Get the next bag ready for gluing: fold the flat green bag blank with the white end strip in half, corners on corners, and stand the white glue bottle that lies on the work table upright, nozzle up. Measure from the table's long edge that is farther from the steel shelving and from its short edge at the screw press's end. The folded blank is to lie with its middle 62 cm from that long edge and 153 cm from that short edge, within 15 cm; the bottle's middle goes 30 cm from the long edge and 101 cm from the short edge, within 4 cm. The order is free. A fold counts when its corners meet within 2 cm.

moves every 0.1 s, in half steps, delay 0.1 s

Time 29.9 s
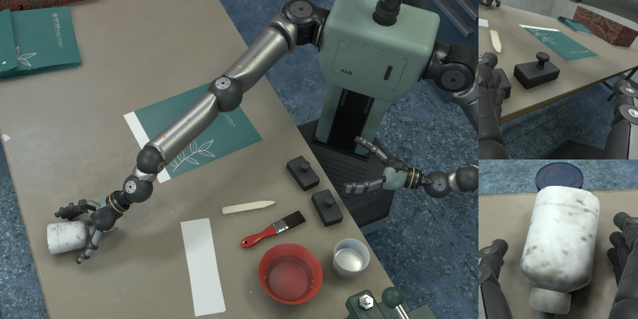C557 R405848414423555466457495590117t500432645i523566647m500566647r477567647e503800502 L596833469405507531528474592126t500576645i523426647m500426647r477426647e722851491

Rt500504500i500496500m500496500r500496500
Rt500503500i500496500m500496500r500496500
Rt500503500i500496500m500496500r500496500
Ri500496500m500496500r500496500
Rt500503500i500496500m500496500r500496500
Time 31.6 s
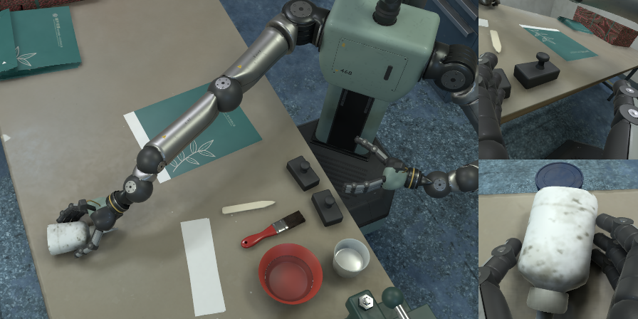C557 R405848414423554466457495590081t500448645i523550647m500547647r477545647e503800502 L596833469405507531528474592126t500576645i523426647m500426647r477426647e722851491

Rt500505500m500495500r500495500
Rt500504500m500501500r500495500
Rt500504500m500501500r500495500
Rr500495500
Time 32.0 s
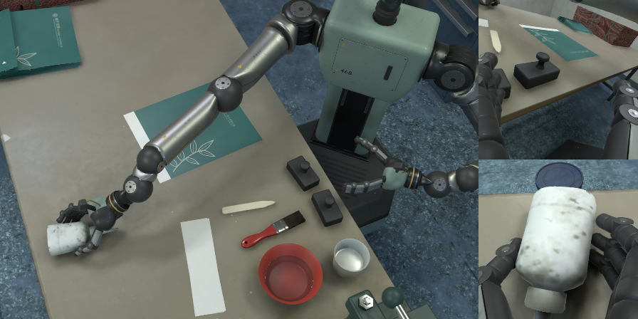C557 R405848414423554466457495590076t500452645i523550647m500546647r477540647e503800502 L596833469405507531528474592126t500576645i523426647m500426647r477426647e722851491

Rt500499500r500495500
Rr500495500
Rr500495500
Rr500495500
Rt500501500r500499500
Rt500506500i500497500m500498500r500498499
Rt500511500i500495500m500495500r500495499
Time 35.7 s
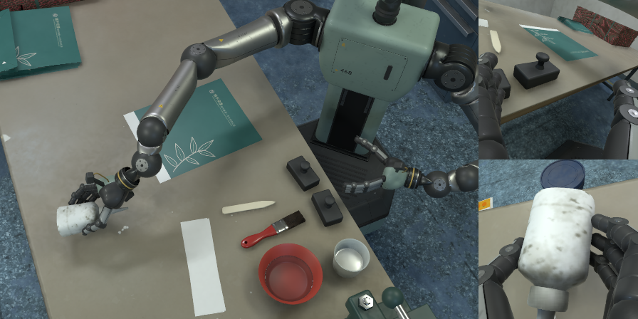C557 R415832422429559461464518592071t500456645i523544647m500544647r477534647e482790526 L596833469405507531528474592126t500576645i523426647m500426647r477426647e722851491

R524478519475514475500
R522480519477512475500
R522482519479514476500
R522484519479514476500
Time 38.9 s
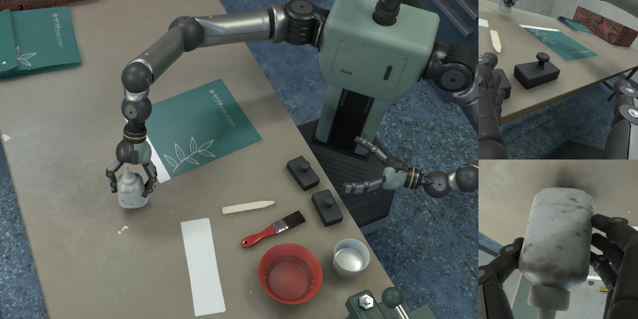C557 R442833443490586451597519514070t500456645i523544647m500544647r477534647e474786546 L596833469405507531528474592126t500576645i523426647m500426647r477426647e722851491

R502498502
R504502502
R502508502
R502512502
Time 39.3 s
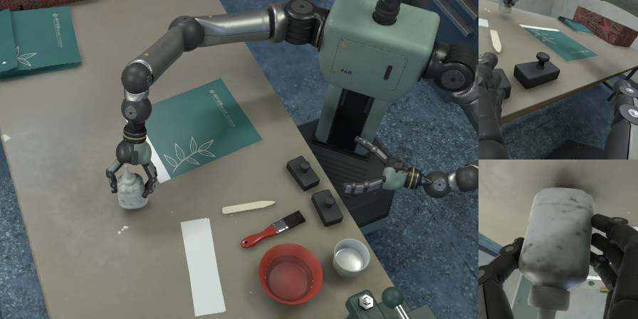C557 R442834443490586451597519514070t500456645i523544647m500544647r477534647e474787546 L596833469405507531528473592126t500576645i523426647m500426647r477426647e722851491

R502514502
R502512502
R500510504
R502504504
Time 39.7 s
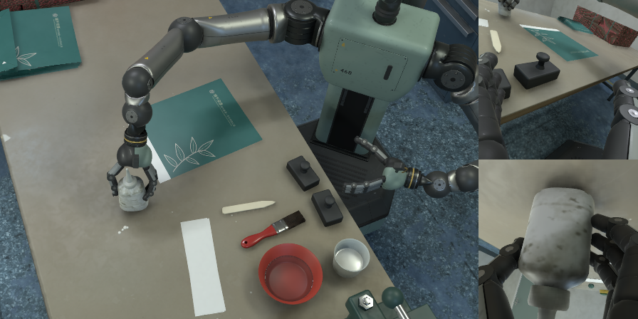C557 R442838443490586451597519514070t500456645i523544647m500544647r477534647e474789547 L596833469405507531528474592126t500576645i523426647m500426647r477426647e722851491

R502498502
hold
hold
hold
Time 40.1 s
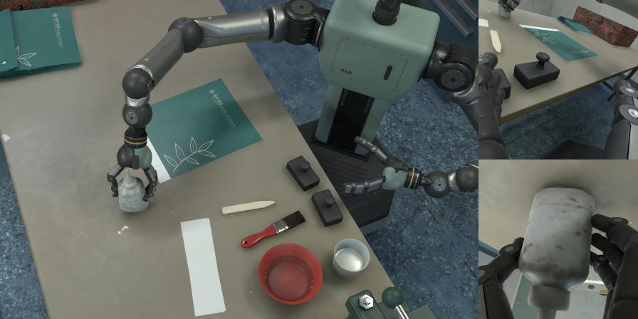C557 R442838443490586451597519514070t500456645i523544647m500544647r477534647e474789547 L596833469405507531528474592126t500576645i523426647m500426647r477426647e722851491

hold
R502500502
R502502502
R502502502
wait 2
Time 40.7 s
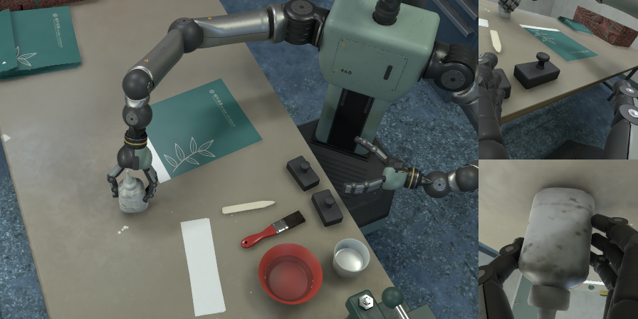C557 R442840443490586451597519514070t500456645i523544647m500544647r477534647e473790547 L596833469405507531528474592126t500576645i523426647m500426647r477426647e722851491

hold
R502500502
R502504502
hold
hold
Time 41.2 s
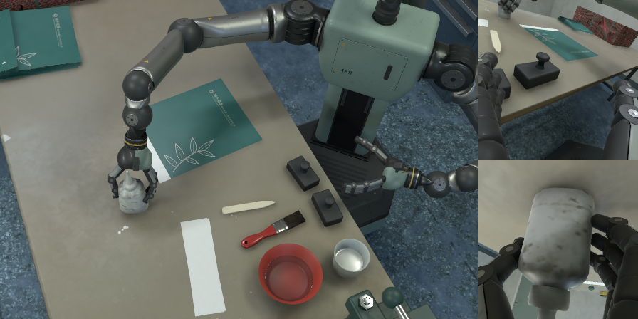C557 R442840443490586450597519514070t500456645i523544647m500544647r477534647e473790547 L596833469405507531528474592126t500576645i523426647m500426647r477426647e722851491

R502500502t500507500i500498500m500496500r500495499
Rt500501500i500501500m500500501r500500501
R502500502t500499500m500501500r500501500
Ri500501500
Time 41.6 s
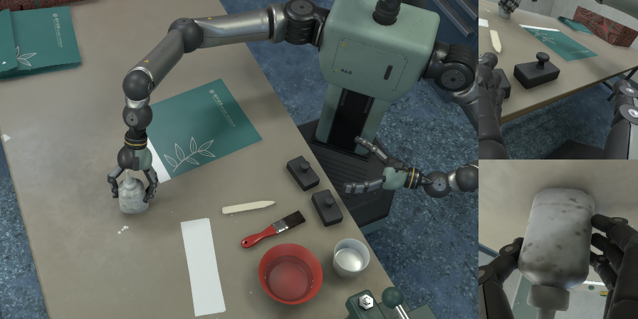C557 R442840443490586451597519514074t500454645i523545647m500546647r477536647e473790547 L596833469405507531528474592126t500576645i523426647m500426647r477426647e722851491

Rt500499500i500501500m500501500r500501500
Ri500502500m500501500r500501500
Rt500496500i500505500m500505500r500505500
Rt500492500i500508500m500508500r500512499
Rt500488500i500510500m500510500r500517499
Rt500488500i500511500m500511500r500518500
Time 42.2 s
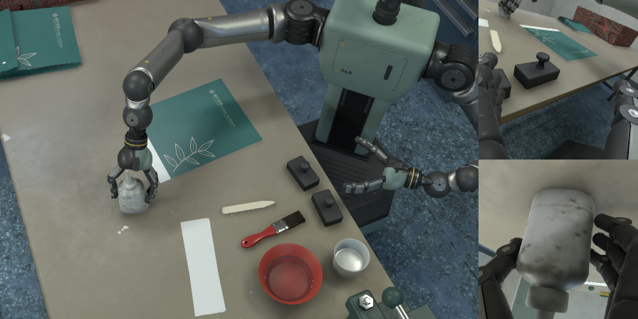C557 R442841443490586451597519514085t500449645i523551647m500551647r477543647e473790547 L596833469405507531528474592126t500576645i523426647m500426647r477426647e722851491

Rt500489500i500512500m500511500r500515500
Rt500488500i500512500m500512500r500513500
Rm500508499
Ri500503499m500503499r500505499
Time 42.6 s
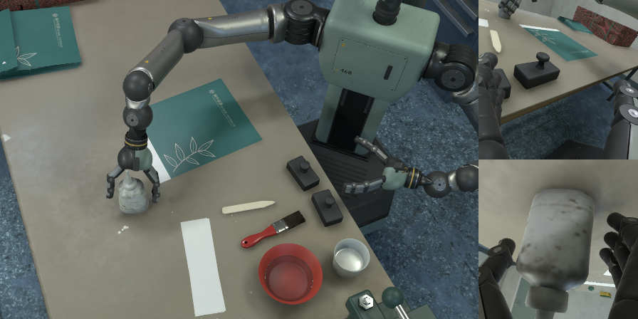C557 R442841443490586451597519514113t500435645i523566647m500566647r477563647e473790547 L596833469405507531528474592126t500576645i523426647m500426647r477426647e722851491

Rt500499500i500499500m500499500
Ri500498500
Rm500499500
hold
hold
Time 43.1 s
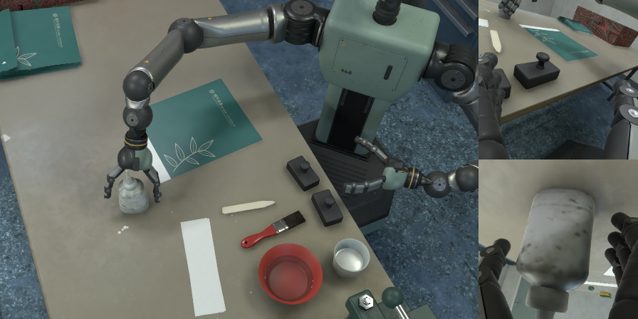C557 R442841443490586451597519514115t500433645i523566647m500565647r477566646e473790547 L596833469405507531528474592126t500576645i523426647m500426647r477426647e722851491

hold
hold
R502498500
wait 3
R504482516t500496500i500504500m500504500r500504500
R508466529t500493500i500507500m500507500r500507500
R508456537t500492500i500507500m500507500
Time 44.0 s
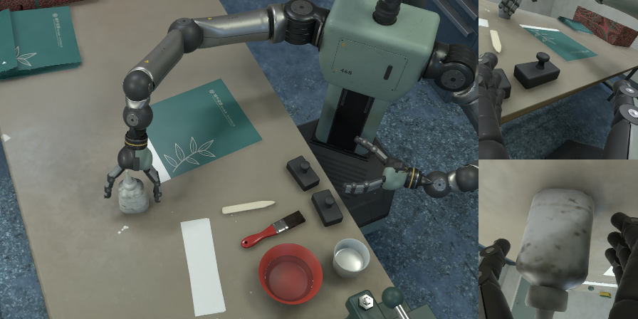C557 R442839445490586451597519514120t500431645i523568647m500568647r477568646e473789550 L596833469405507531528473592126t500576645i523426647m500426647r477426647e722851491

R509458539500504500500t500495500m500505500r500504500
R512458549500510500500m500502500e493478545
R514456563500514500500e493472561
R517452575500518498500e496472567
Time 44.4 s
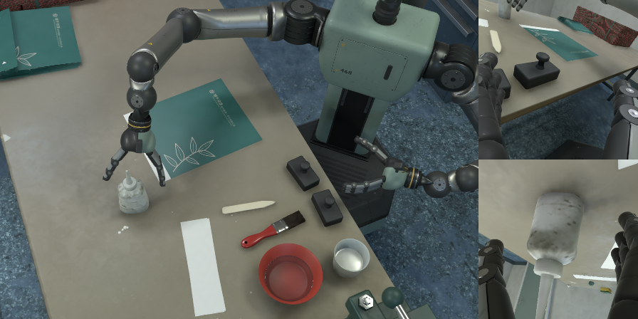C557 R444830455487586451598520509126t500424645i523574647m500574646r477574646e471785561 L596833469405507531528473592126t500576645i523426647m500426647r477426647e722851491

R517454578500520498500e499472563
R516460569500518500500e501480556
R514472551502512500500e502482536
R508484529502508500500e502488518
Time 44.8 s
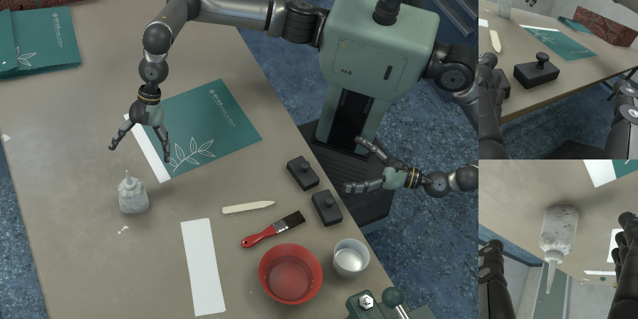C557 R448820471480586453598519494126t500424645i523574647m500574646r477574646e471780573 L596833469405507531528474592126t500576645i523426647m500426647r477426647e722851491

Re502492504
hold
hold
Rt500490494i500499499m500499499r500497500
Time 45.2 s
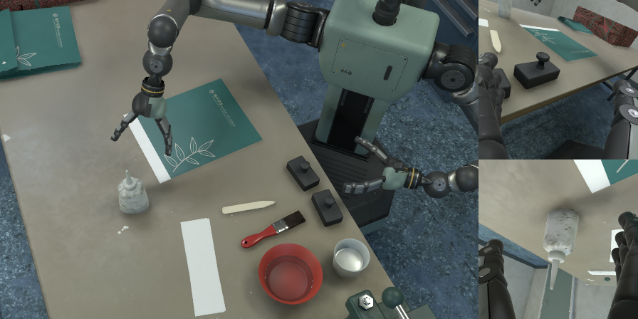C557 R448820473480586454598519493126t500424645i523574647m500574646r477574646e472780574 L596833469405507531528474592126t500576645i523426647m500426647r477426647e722852491

Rt500487493i500492502m500493502r500490503
Rt500489493i500483505m500483505r500483505
Ri500483504m500483504r500483504
Ri500483503m500483504r500483503
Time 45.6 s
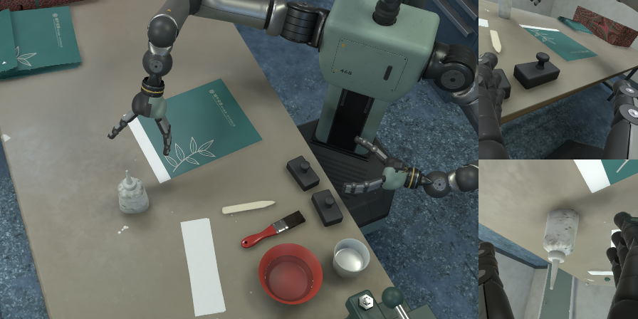C557 R448820473480586454598519493126t500413639i523563650m500564649r477562650e472780574 L596833469405507531528474592126t500576645i523426647m500426647r477426647e722852491

Ri500483502m500483502r500483502
Ri500483501m500483501r500483501
Ri500483500m500483501r500483500
Ri500483499m500483499r500483499
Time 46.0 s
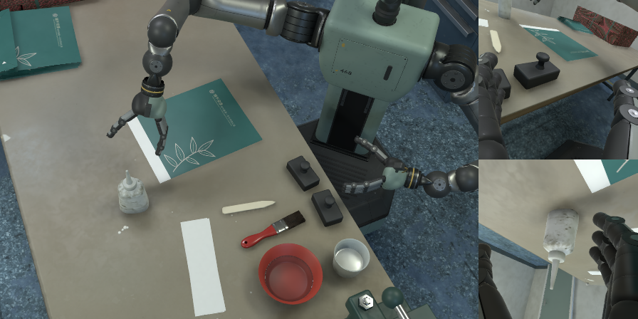C557 R448820473480586454598519493114t500412638i523542652m500543652r477542652e472780574 L596833469405507531528474592126t500576645i523426647m500426647r477426647e722852491

Ri500483498m500483498r500483498
Ri500483497m500483497r500483497
Rt500501501i500483497m500483497r500483497
Rt500500501i500485497m500485497r500486497
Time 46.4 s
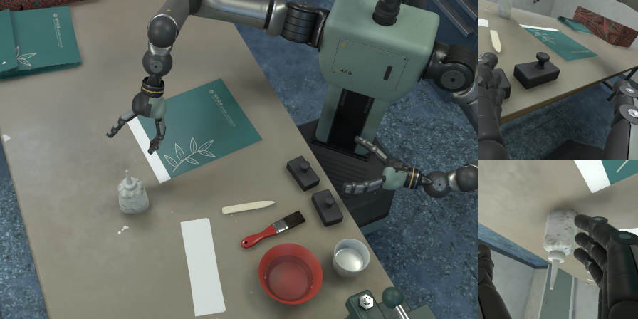C557 R448820473480586454598519493094t500411637i523522650m500523650r477521650e472780574 L596833469405507531528474592126t500576645i523426647m500426647r477426647e722852491

R502494502m500489497r500491497e500498498 L502496502e500494500
R502488502t500497498e500492498 L502490502e500488500
R502482502t500498499i500498499r500498499e500484498 L502482502e498482500
R502476500e500476498 L502478502e498478498
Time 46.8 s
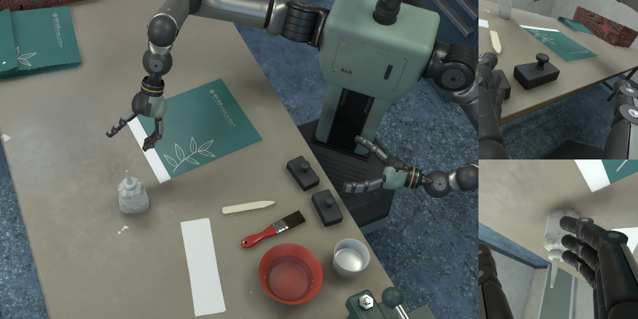C557 R448818473480586454598519493083t500410637i523510647m500510647r477510646e472778574 L596831469405507531528474592126t500576645i523426647m500426647r477426647e722849491

R502470500t500499499e500470498 L502470500e498472498
R504462502e500464498 L502464500e498464498
R502456502e500458498 L502458502e500458498
R502452502e500458496 L502454502e500458496
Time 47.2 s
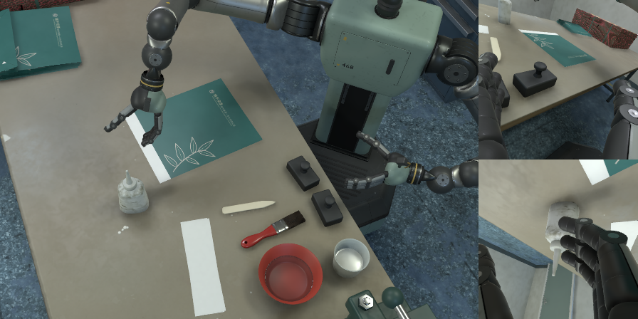C557 R448811473480586454598519493083t500409636i523510647m500510647r477510646e472770574 L596824469405507531528474592126t500576645i523426647m500426647r477426647e722842491

R502448502t500499500e501456494 L502448502e497460494
R502452502e502458496 L502452502e498462496
R502458502e500462496 L500460502e498462498
R502460500t500501500e500462496 L500462502e498460498
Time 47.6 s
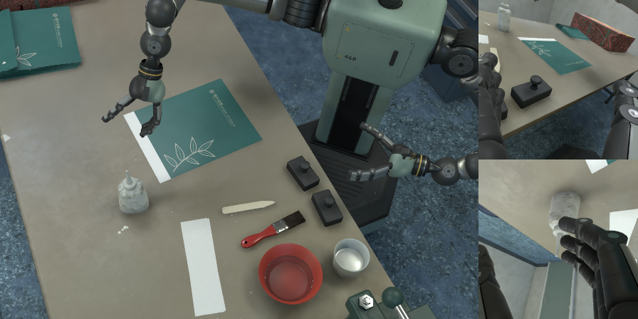C557 R448801473480586454598519493084t500408636i523510647m500510647r477510646e472761574 L596814469405507531528473592126t500576645i523426647m500426647r477426647e722833490

R502460502e500460498 L502460500e498460500
R502454502e500456498 L502456502e498458498
R502454502t500499500e500456498 L502454502e500458498
R502458502e500460496 L502458502e500458498
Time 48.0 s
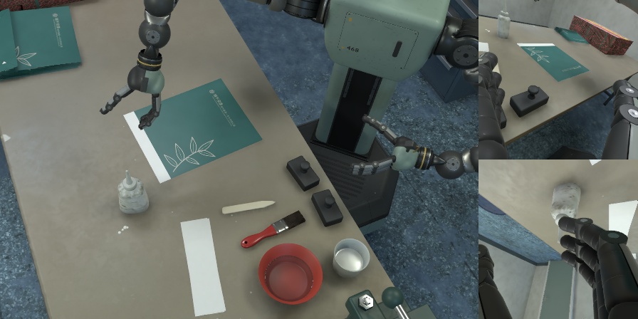C557 R448791473480586454598519493083t500409636i523510647m500510647r477510646e472752574 L596804469405507531528473592126t500576645i523426647m500426647r477426647e722824490

R502458502e500458496 L502458502e500458498
R502458502t500501500e500460498 L502460502e498460500
R502456502e500458496 L502458502e498460498
R502456502e500458496 L502458502e498460498
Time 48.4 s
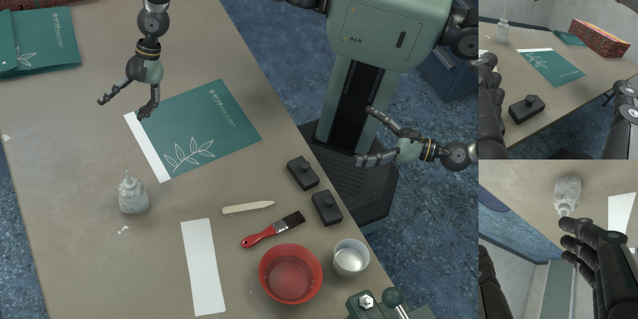C557 R448783473480586454598519493084t500409636i523510647m500510647r477510646e472743574 L596796469405507531528473592126t500576645i523426647m500426647r477426647e722815490

R502460502t500499500e500460496 L502460502e498460498
R502456500e500458496 L502456500e498458498
R502456502e500458498 L502458500e500458498
R502456502t500501500e500458498 L502458502e500460498
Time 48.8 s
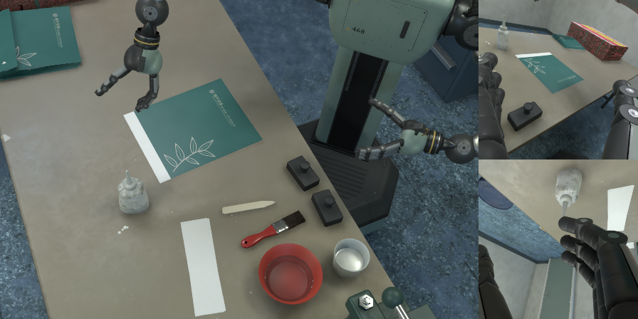C557 R448774472480586454598519493084t500408636i523510647m500510647r477510646e472734574 L596787469405507531528474592126t500576645i523426647m500426647r477426647e722805490

R502458502e500460498 L502460502e498462498
R502460502e500460496 L502460502e498462500
R502456502t500499500e500458496 L502456502e498460498
R502456502e500458498 L502458502e500460498
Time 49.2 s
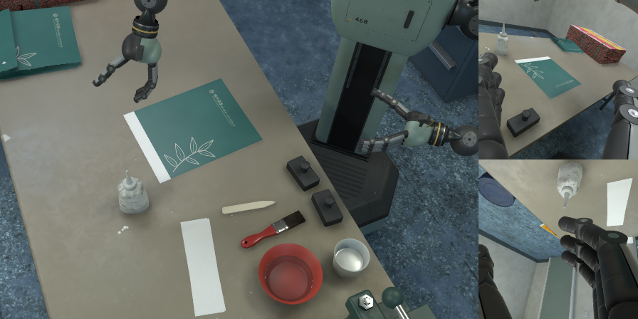C557 R448765473480586454598519493083t500409636i523510647m500510647r477510646e472725574 L596778469405507531528473592126t500576645i523426647m500426647r477426647e722797490

R502458502e500460496 L502460502e500460498
R502460502t500501500e500462496 L502460502e500460500
R502456502e500458496 L502458502e498460498
R502458502e500458496 L502458502e498460498
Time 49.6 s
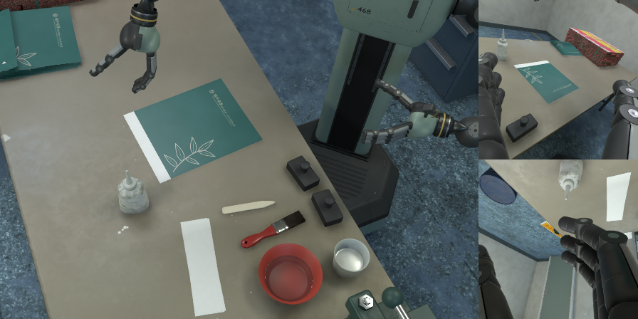C557 R448756473480586454598519493084t500409636i523510647m500510647r477510646e472716574 L596769469405507531528474592126t500576645i523426647m500426647r477426647e722788490

R502458502t500499500e500460496 L502458502e498460498
R502456502e500458498 L502458502e498458498
R502456502e500458498 L502458502e500458498
R502456502t500501500e500458496 L504458502e500460498
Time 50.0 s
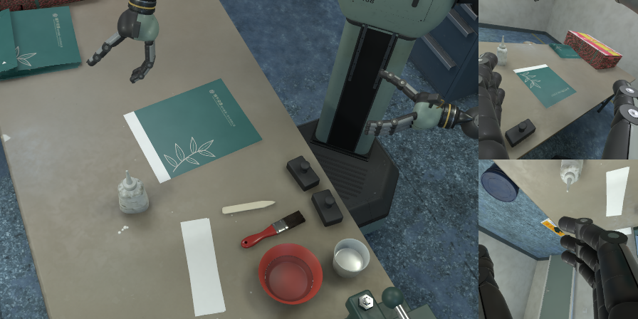C557 R448746473480586454598519493084t500408636i523510647m500510647r477510646e472707574 L596759469405507531528474592126t500576645i523426647m500426647r477426647e722779490

R502456502e500458496 L504458502e498460498
R504456502e500458496 L502456502e498460498
R504460502t500499500e500460498 L502460502e498460498
R502460502e500460498 L502460502e498460498
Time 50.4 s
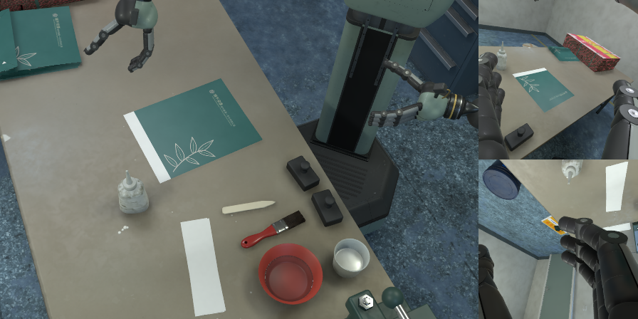C557 R448738472480586454598519493083t500409636i523510647m500510647r477510646e472698574 L596751469405507531528474592126t500576645i523426647m500426647r477426647e722770490

R502456502e500458496 L502458502e498458498
R502454502t500501500e500458496 L502456502e498458498
R502454502e500456496 L502456502e498458498
R502458502e500458498 L502458502e500458498
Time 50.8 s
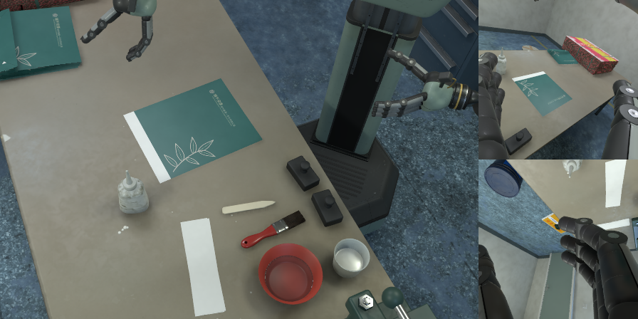C557 R448729472480586454598519493084t500409636i523510647m500510647r477510646e472689574 L596742469405507531528474592126t500576645i523426647m500426647r477426647e722761490

R502462502t500499500e500460498 L502462502e500460500
R502468502e500462500 L504468502e500462502
R504474502e500470500 L504476502e498470502
R504480502t500501500e500482498 L502484502e498482500
